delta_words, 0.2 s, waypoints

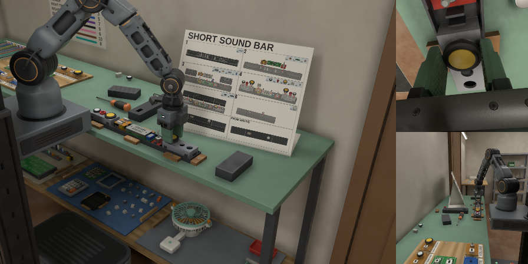R -62 638 1189, 0 100 0, 58 0 81, 41. Base. Camera 695, 2 46 89, 100 -4 0

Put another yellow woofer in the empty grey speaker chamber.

R down 10 close 9 B500500500
